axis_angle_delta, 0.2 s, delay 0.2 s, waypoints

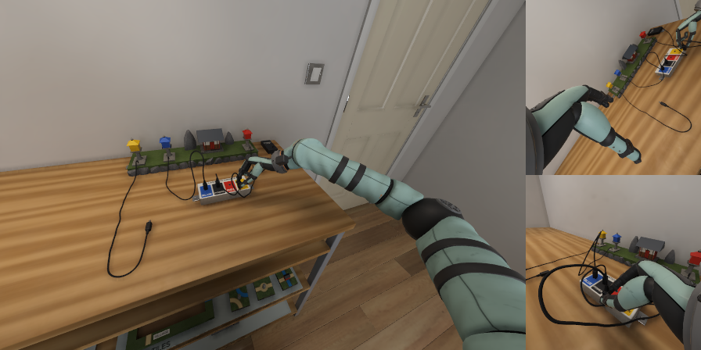R 607 -87 80, -20 64 -74, 90 42 12, 0, tips 16 31 105, 13 50 106, 6 37 53. L 456 270 311, 0 0 -100, -99 16 0, 81, tips 13 10 103, 18 -89 104, 3 -90 105. Base. Camera 210 -24 407, 77 -24 -59, -26 -96 6

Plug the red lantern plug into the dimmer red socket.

right position: 5.7 2.6 0.2; rotation: 0.50 0.70 -0.52 12.0; thumb: 0.0 2.1 -0.8; index: 0.4 -2.2 -0.9; middle: 0.0 0.0 0.0
left position: 0.0 0.0 0.0
base: 0.0 0.0 0.0
